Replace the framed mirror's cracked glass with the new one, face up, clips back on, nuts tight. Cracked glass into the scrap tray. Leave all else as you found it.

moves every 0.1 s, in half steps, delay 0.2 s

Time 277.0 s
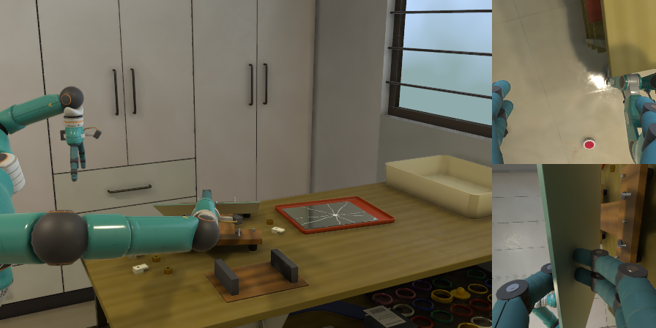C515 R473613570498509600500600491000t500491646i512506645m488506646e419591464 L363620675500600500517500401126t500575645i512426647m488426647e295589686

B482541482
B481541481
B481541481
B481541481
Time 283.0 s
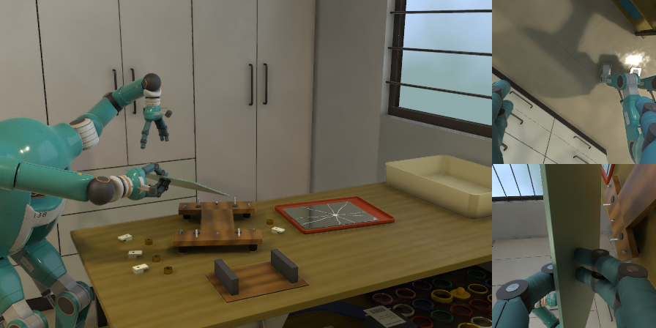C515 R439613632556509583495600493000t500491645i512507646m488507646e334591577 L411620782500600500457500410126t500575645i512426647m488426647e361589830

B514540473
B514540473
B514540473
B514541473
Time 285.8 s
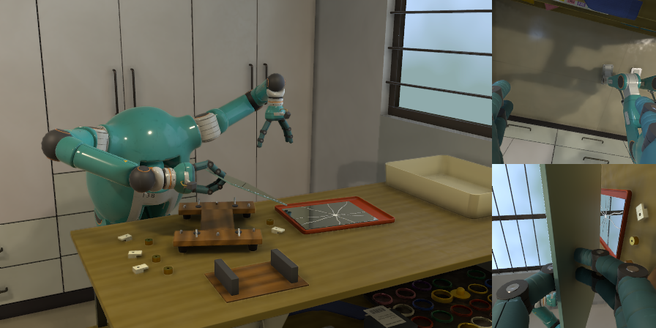C515 R482613635589509545492600496000t500491645i512507646m488507646e363591639 L531620780500600500418500443126t500575645i512426647m488426647e511589846

B506519487
B506517489
B505515490
B504514491
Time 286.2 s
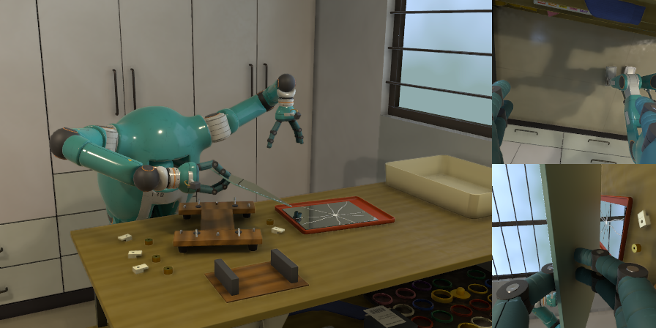C515 R486613635591509541492600497000t500491645i512507646m488507646e367591644 L540620777500600500416500446126t500575645i512426647m488426647e523589844

B504512492
B504510493
B503508495
B502506496
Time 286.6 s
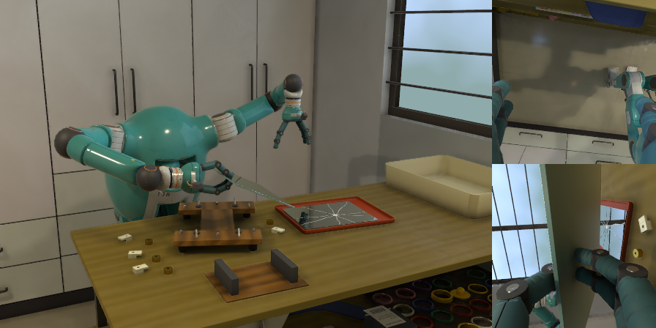C515 R488613634592509538492600497000t500491645i512507646m488507646e369591646 L546620775500600500414500449126t500575645i512426647m488426647e531589843

B501504497
B500502498
hold
hold
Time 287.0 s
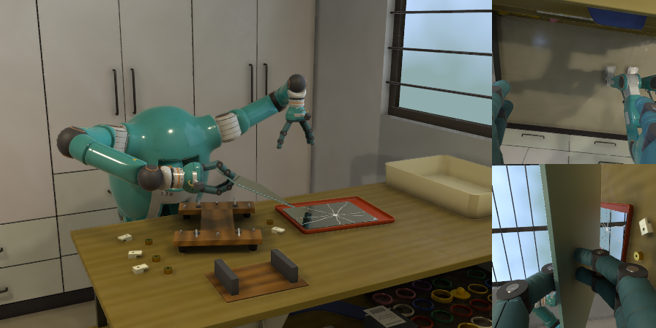C515 R489613634593509537492600497000t500491645i512507646m488507646e371591648 L549620774500600500414500450126t500575645i512426647m488426647e535589842

R474500509500508497500
R446500517502516496500
R419500525502522496500
R403502531500526494500
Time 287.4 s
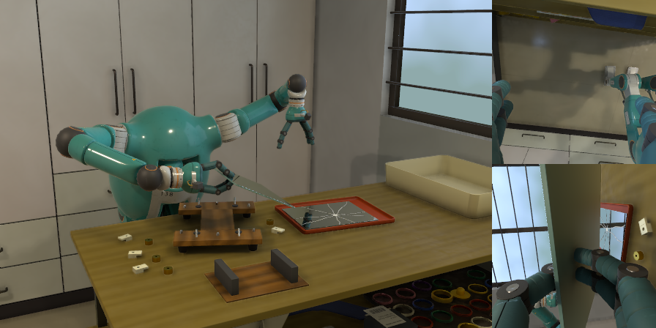C515 R487613635593509535492600497000t500491645i512507646m488507646e367591648 L549620774500600500414500450126t500575645i512426647m488426647e535589842

R398506535502528493500
R404508535502528493500
R435524529502520496500e430506542
R472538519500512497500
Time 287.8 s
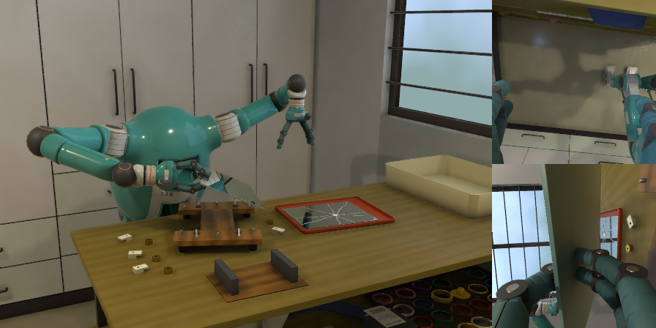C515 R468614640599506516494600499000t500491645i512507646m488507646e342592656 L549620774500600500414500450126t500575645i512426647m488426647e535589842

R503544510
R514540504
R513524502
hold
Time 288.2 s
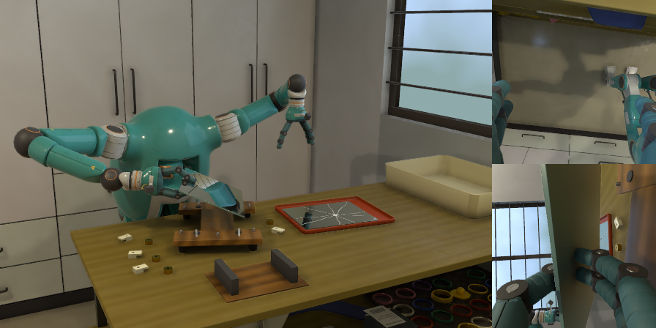C515 R460621644600505505495600500000t500491645i512507646m488507646e333595661 L549620774500600500414500450126t500575645i512426647m488426647e535589842

hold
Rt500533474i500485494m500481492
hold
hold
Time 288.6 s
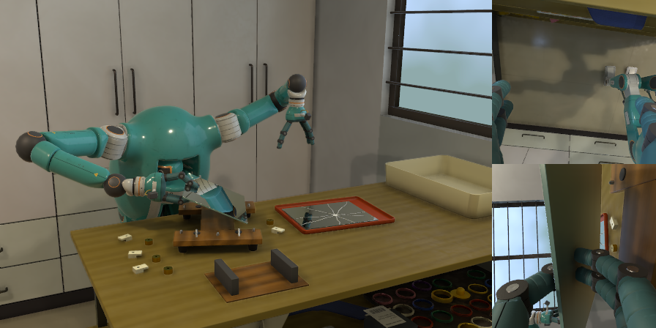C515 R461625644600504505496600500000t500491645i512507646m488507646e335597660 L549620774500600500414500450126t500575645i512426647m488426647e535589842

R503508503499498498500
R505520506
R505526506502498499500
R503526503
R501526502500500500500
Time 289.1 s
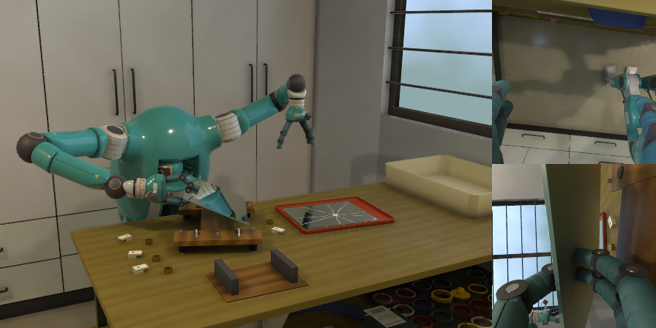C515 R462627645600505506495600499000t500492645i512507646m488507646e335599659 L549620774500600500414500450126t500575645i512426647m488426647e535589842

R498526501500500503500
R496524501500500506500
R494524500498500507500
R494522500498500507500
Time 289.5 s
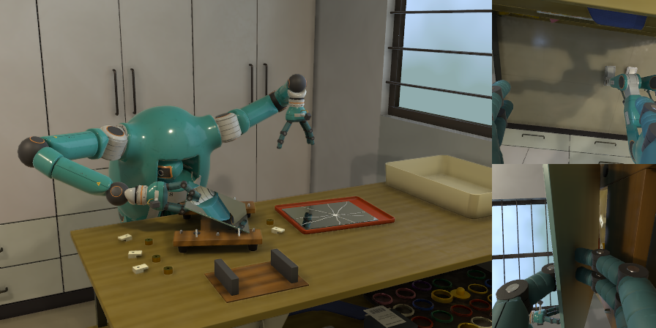C515 R462633645600506506494600500000t500492645i512508646m488507646e337601658 L549620774500600500414500450126t500575645i512426647m488426647e535589842

R496522498500500506500
R497520500500500506500t500531476i500483493
R497520500500500506500
R497518500500500506500
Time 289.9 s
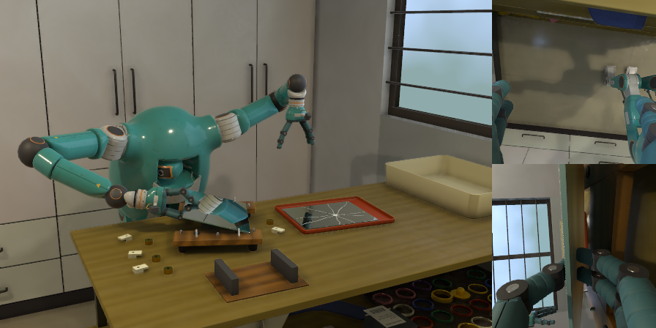C515 R461638645599512506488599499000t500493644i512508646m488508647e337601658 L549620774500600500414500450126t500575645i512426647m488426647e535589842

R497516500501500504500
R498510501t500530477i500481492m500479490
R500502500500500500500
hold
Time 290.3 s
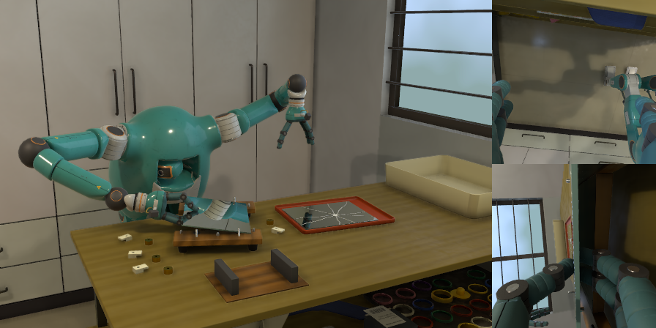C515 R461643645598517506483599499000t500494643i512509647m488508647e337602658 L549620774500600500414500450126t500575645i512426647m488426647e535589842

hold
hold
R500502500500498500500
R502508499500498503500
R503510500
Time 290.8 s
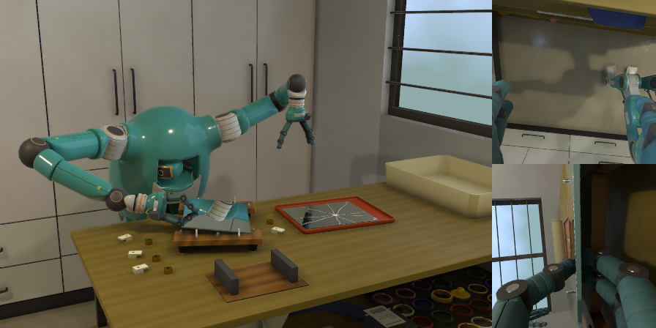C515 R461643645598517506483599499000t500494643i512509647m488508647e337602657 L549620774500600500414500450126t500575645i512426647m488426647e535589842

R501508502500500503500
R500508500500500503500t500529478i500480491
R500510500500500503500
R500512500500500503500
